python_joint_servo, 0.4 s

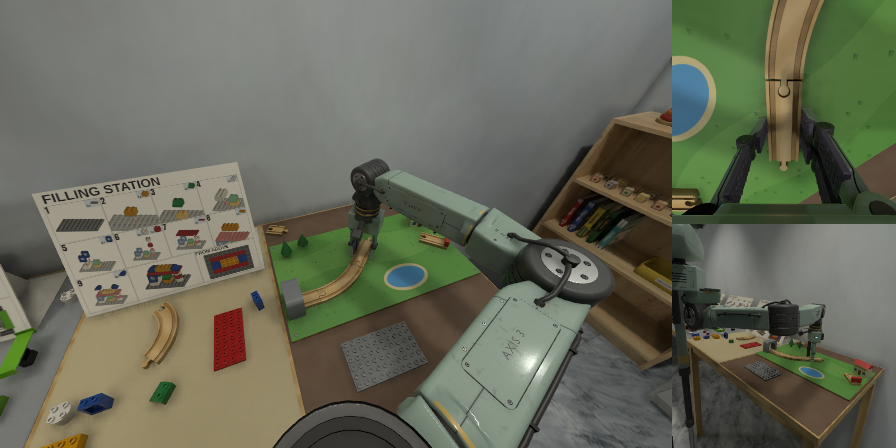R joints 50 96 -89 101 -84 90 -113, 737 9 28, 0 0 -100, 26 96 0, 39. Torso joints 618. Base. Camera 239 13 554, 75 11 -65, 15 -99 0
arm.servo_j([0.866, 1.676, -1.557, 1.762, -1.466, 1.565, -1.979])
arm.gripper.move(0.039)
torso.move(0.618)
base.move(0.000, 0.000, 0.000)

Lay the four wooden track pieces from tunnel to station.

arm.servo_j([0.866, 1.674, -1.558, 1.763, -1.468, 1.564, -1.987])
arm.gripper.move(0.054)
